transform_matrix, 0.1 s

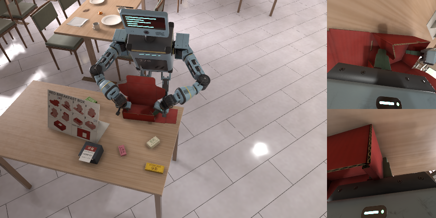R 499 -142 20, -39 0 -92, -2 -100 0, 9. L 544 87 46, -1 -59 -81, -3 -81 59, 0. Base. Camera 1657 312 1410, -65 -9 -76, -13 99 0
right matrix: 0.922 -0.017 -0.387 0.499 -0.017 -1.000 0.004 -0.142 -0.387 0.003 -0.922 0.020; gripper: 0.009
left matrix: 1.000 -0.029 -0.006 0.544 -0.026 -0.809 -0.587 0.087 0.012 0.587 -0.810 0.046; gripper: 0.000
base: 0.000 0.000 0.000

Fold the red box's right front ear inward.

right matrix: 0.893 -0.024 -0.450 0.496 -0.027 -1.000 0.000 -0.145 -0.449 0.012 -0.893 0.000; gripper: 0.000
left matrix: 1.000 -0.028 -0.010 0.563 -0.028 -0.809 -0.587 0.064 0.008 0.587 -0.809 0.043
